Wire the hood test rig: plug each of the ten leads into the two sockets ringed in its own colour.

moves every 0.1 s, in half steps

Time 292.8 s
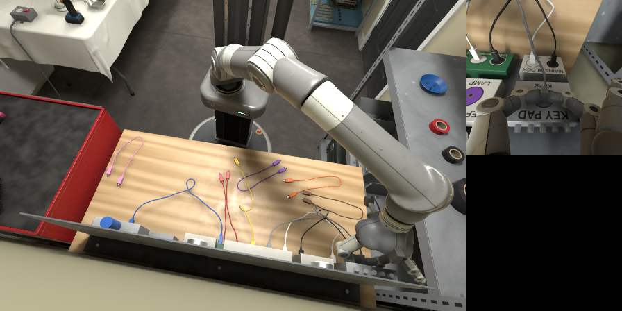C563 R585662261499591458599496488006t500484657i530623659m500513659r470626655e523599366

R494502481
R494502479
R494502481
R496500493
R497500505
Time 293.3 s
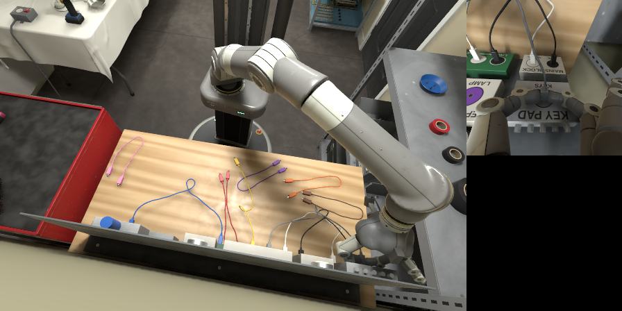C563 R585662261498591458599496488006t500484657i530623659m500513659r470626655e522599366

R498498513
R499496519
hold
R500498513
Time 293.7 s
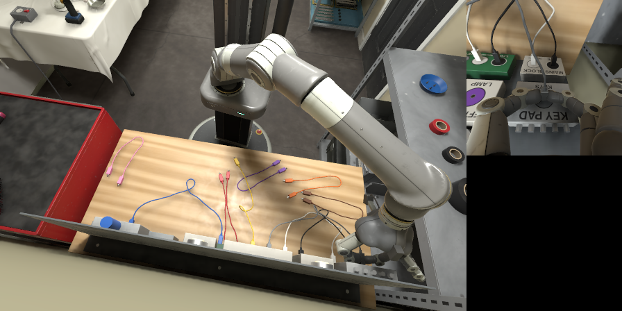C563 R585662263498591458599496489006t500484657i530623659m500513659r470626655e521597367

hold
hold
R497502490
R496502485
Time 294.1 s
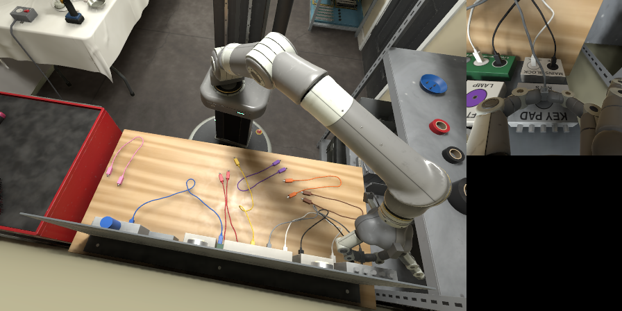C563 R585662263498591458599496489006t500484657i530623659m500513659r470626656e521597367

R498500494
R500498506
R500498508
hold
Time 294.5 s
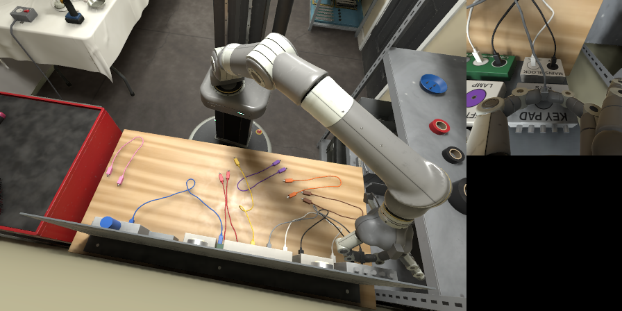C563 R585662264498591458599497489006t500484657i530623659m500513659r470626656e521596367

hold
hold
R499500496
R498500492
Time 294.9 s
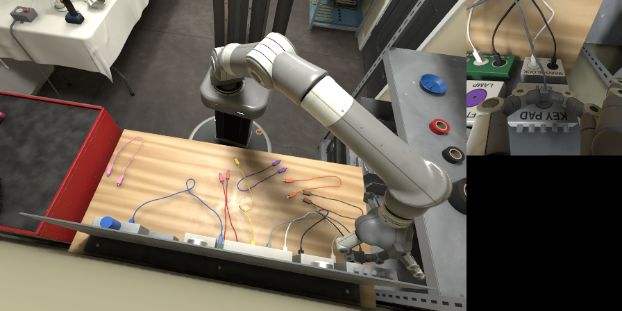C563 R585662263498591458599496488006t500484657i530623659m500513659r470626656e521596367

R499500488
R498500486
R495500483
R495500483
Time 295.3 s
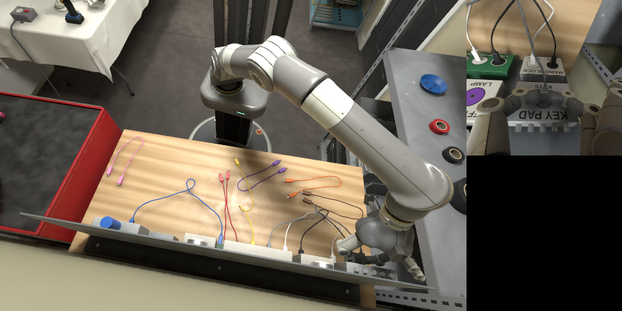C563 R585662262499591458599496489006t500484657i530623659m500513659r470626656e522598366

R496502478
R495502476
hold
hold
hold
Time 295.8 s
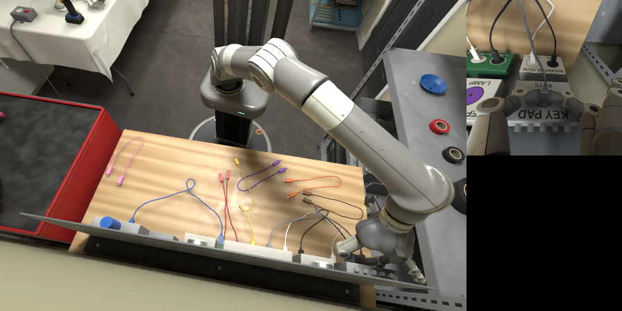C563 R585662261498591458599496488006t500484657i530623659m500513659r470626655e523599366

R497500488
R497500497
R499498502
R498498507
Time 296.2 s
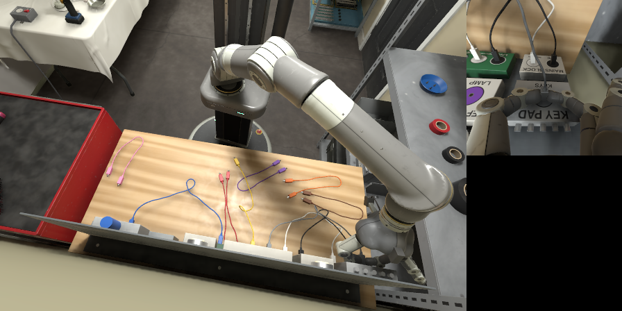C563 R585662261498591458599496488006t500484657i530623659m500513659r470626655e522598366

hold
hold
Rt500515490i500502499m500475483
Rt500505497i500501499m500490495
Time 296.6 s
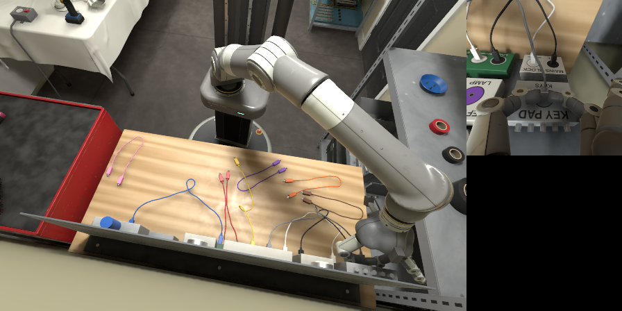C563 R585662261498591458599497489006t500484657i530623658m500513659r470626655e522598366

Rt500499500i500499500m500500501
R499498504t500498500i500499501m500502500
Rt500497500m500502500
Rt500496499i500501500m500503499
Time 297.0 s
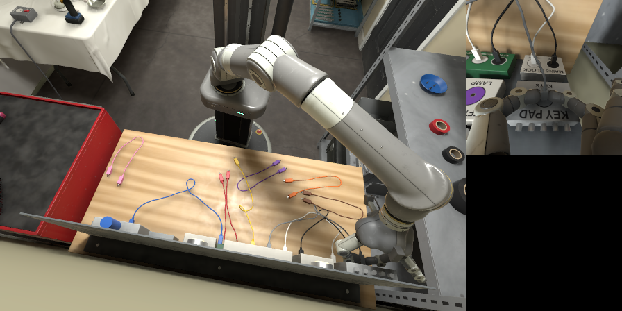C563 R585662262498591458599496489012t500481657i530623659m500516660r470626655e522598367

Rt500494500i500501499m500505499r500499501
Rt500496500i500501499
Rt500498501
Ri500503497m500501501r500499501
hold
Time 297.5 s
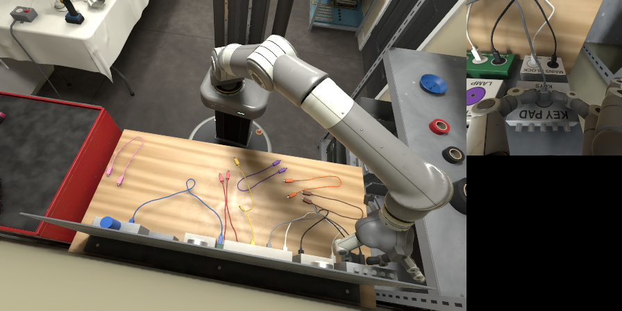C563 R585662262498591458599496489020t500477658i530621660m500521660r470625657e522597367

Ri500504496
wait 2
R500488523500502500500e490486509
R501474546500506500500i500505496e484466525
R494466573498516501500
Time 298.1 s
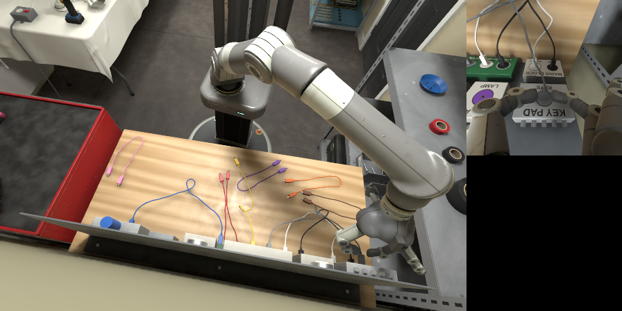C563 R585658269497591458599496485020t500477658i530623658m500521660r470625657e520594369

R487472591500530500500i500503497
R476486598500542500500
R468496597501550502500
R463504594502556501500
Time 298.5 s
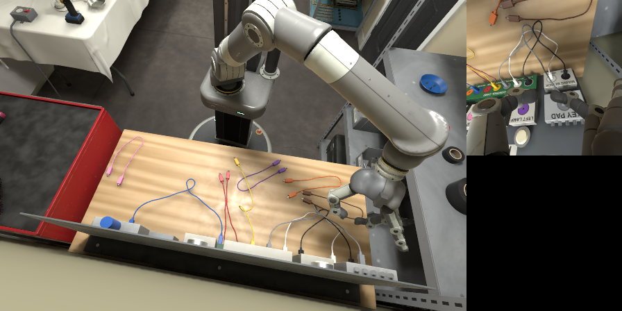C563 R579656290484590460589496454020t500477658i530625657m500521660r470625657e519581383

R461508595502560501500
R460510593501560502500
R461510588501562502500
R464512585502562501500
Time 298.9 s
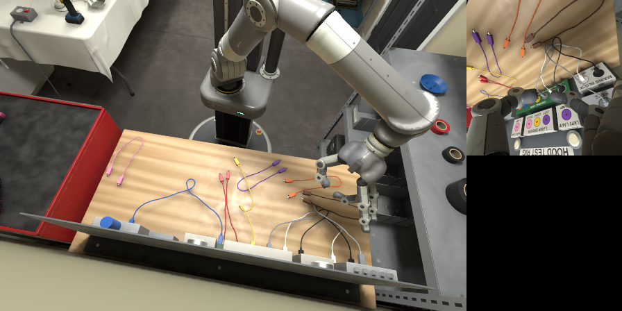C563 R570658311468590471558495419020t500477658i530625657m500521660r470625657e519576393

R465516581502562501500
R466530578502560501500
R469550572503554503500
R474574555503542503500
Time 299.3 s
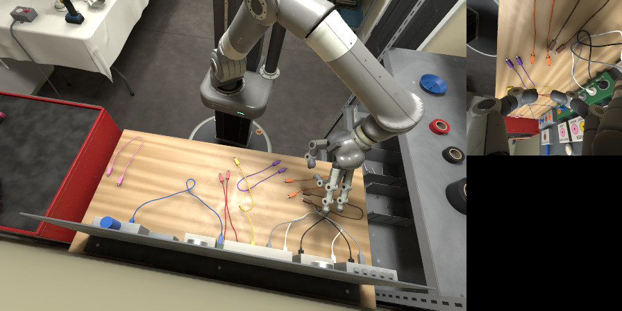C563 R563667327458590488520496402020t500477658i530625656m500521660r470625657e519574396

R482592539502530501500e503514474
R489602526502520499500
R494600514502512499500
R498582509500506500500
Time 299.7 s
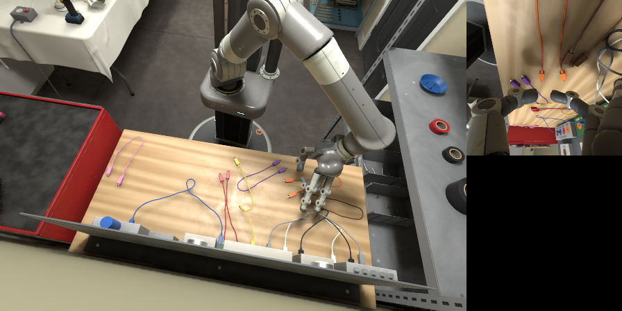C563 R560688332456590494506497400020t500477658i530625656m500521660r470625657e521578390

R499560504
R499532502
hold
R500500500
hold
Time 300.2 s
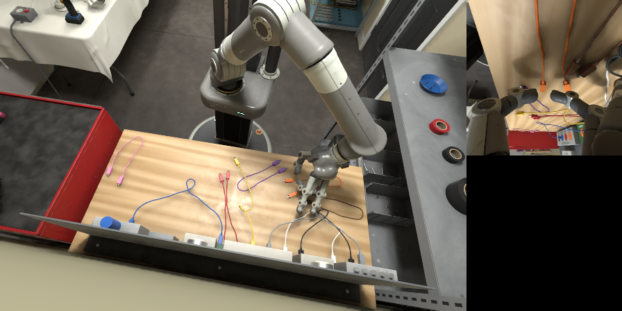C563 R560694333456590494506496400020t500477658i530625656m500521660r470625657e523580387

hold
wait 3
R498506501501500502500
R494516502500500506500
R492526500498500509500
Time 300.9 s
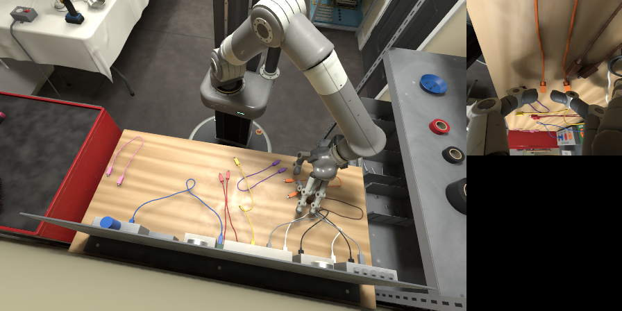C563 R560696333455589494506497400020t500477658i530625656m500521660r470625657e524581386

R492530500498500509500
R492524500498498507500
R492518502
R492510500500500500500
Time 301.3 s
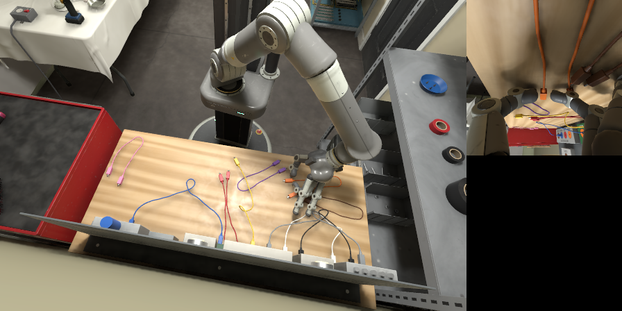C563 R558701333450586492507495400020t500477658i530626655m500521660r470625657e527584384

R491506498i500498502
R493506498
hold
Ri500496504
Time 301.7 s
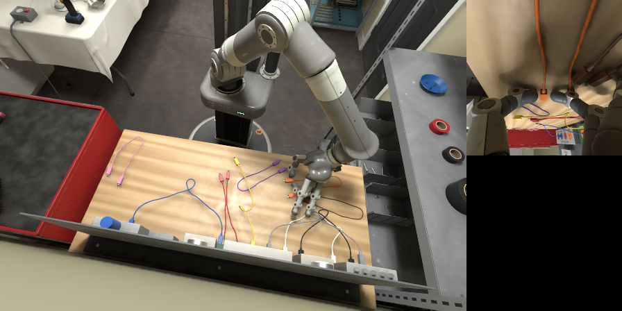C563 R557702333451587491508494400020t500477658i530627654m500521660r470625657e526583384

Ri500495504
Ri500495505
Ri500494505
R496504501
Ri500494505
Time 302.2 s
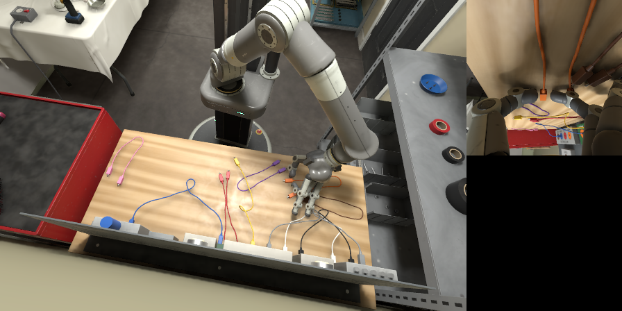C563 R557702333451587491508494400020t500477658i530625656m500521660r470625657e526583385

R496506501i500498502
Ri500499501
hold
Ri500497502
Ri500497502
Ri500497501
Ri500498500
R496504501i500499500
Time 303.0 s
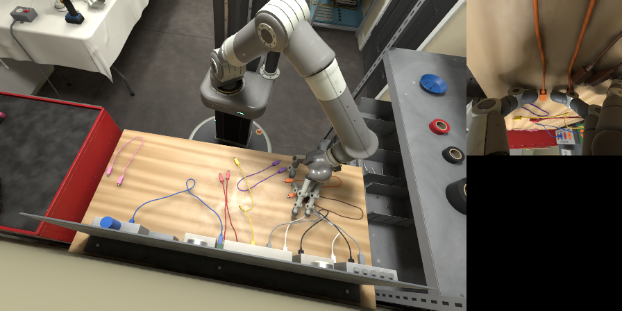C563 R557702333451587490508493401020t500477658i530625657m500521660r470625657e526583385

R496498501i500500499
R496494501i500501497
R496496501i500503496
R496500499504500501500i500505493
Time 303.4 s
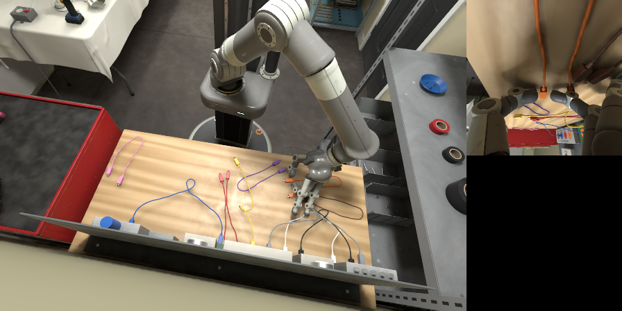C563 R557701333451587492507495400020t500477658i530624658m500521660r470625657e526583385

R496506499i500507492
R498512501i500508491
Ri500508490
Ri500507490
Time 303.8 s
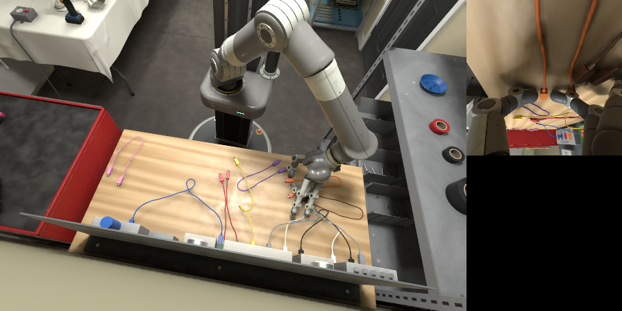C563 R557702333451587492507495400020t500477658i530628654m500521660r470625657e526583384

Ri500507490
Ri500507491
Ri500506491
Ri500501498
Ri500497503
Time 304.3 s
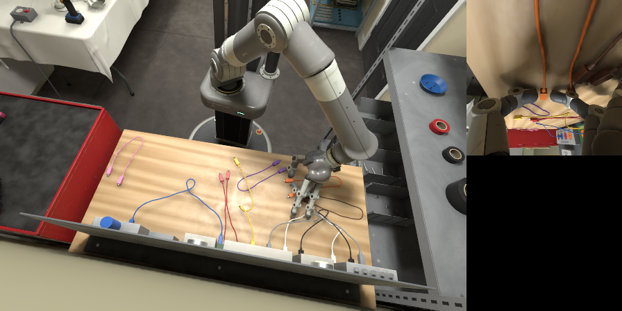C563 R557702333451587492507495400020t500477658i530631651m500520660r470625657e526583384

Ri500497504
Ri500499502
R498506501i500498502
Ri500496503
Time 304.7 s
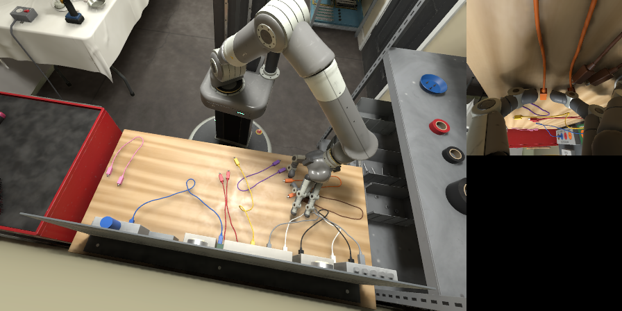C563 R557702333451587492507495400020t500477658i530628654m500520660r470625657e526583384

Ri500495504
hold
hold
Ri500499501
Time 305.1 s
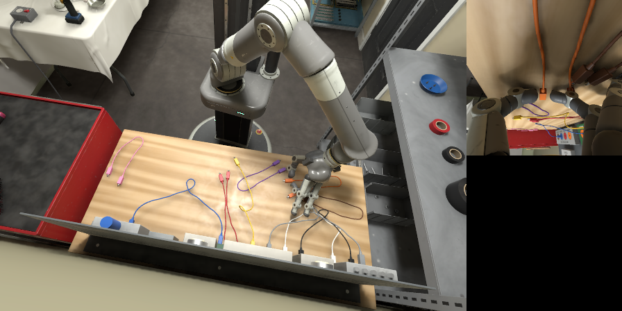C563 R557702332451587491508494400020t500477658i530624657m500520660r470625657e526583385

Rt500503500m500497501
Rt500505500i500500499m500495500
hold
R499506502t500504500m500495500
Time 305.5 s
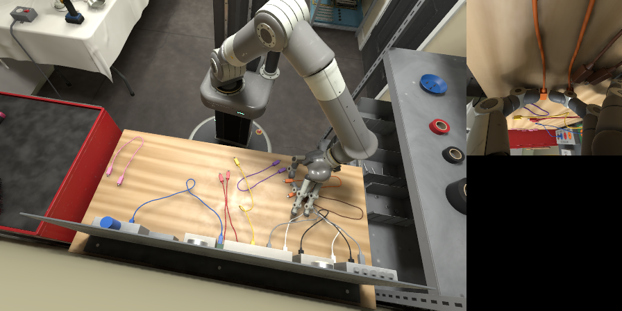C563 R557702332451587491508494400013t500481658i530624658m500517660r470625657e526583385

Rt500504500m500495500
Ri500501499m500495500
Rt500499500m500499500
Rt500507496i500499500m500487493r500498502
